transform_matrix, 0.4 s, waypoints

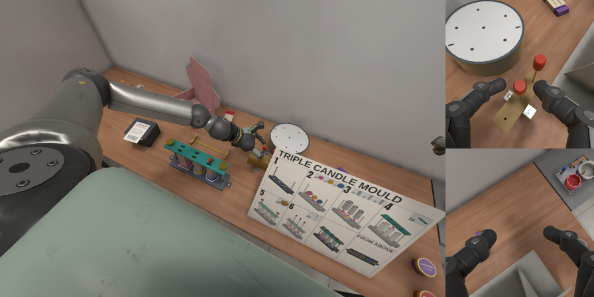R 601 -377 1133, 48 -33 -81, -49 -87 6, 52, tips 0 -36 145, 23 103 129, 0 34 146, -23 103 129. L 554 86 930, 47 -61 -64, -82 -58 -5, 30, tips 0 25 145, 23 -102 129, 0 -23 147, -23 -102 129. Base. Head 29 56. Camera 117 34 1532, 49 27 -83, 48 -88 0
right matrix: 0.722 -0.495 0.484 0.601 -0.371 -0.867 -0.332 -0.377 0.584 0.060 -0.809 1.133; gripper: 0.052; thumb: 0.000 -0.036 0.145; index: 0.023 0.103 0.129; middle: 0.000 0.034 0.146; ring: -0.023 0.103 0.129
left matrix: 0.343 -0.815 0.467 0.554 -0.546 -0.578 -0.607 0.086 0.765 -0.047 -0.643 0.930; gripper: 0.030; thumb: 0.000 0.025 0.145; index: 0.023 -0.102 0.129; middle: 0.000 -0.023 0.147; ring: -0.023 -0.102 0.129
base: 0.000 0.000 0.000
head: 0.501 0.980

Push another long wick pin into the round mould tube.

right matrix: 0.721 -0.495 0.485 0.601 -0.372 -0.867 -0.332 -0.377 0.585 0.060 -0.809 1.133; gripper: 0.053; index: 0.023 0.102 0.129; ring: -0.023 0.102 0.129
left matrix: 0.343 -0.815 0.467 0.555 -0.546 -0.578 -0.607 0.086 0.764 -0.047 -0.643 0.931; gripper: 0.018; thumb: 0.000 0.019 0.145; middle: 0.000 -0.016 0.147
head: 0.500 0.980
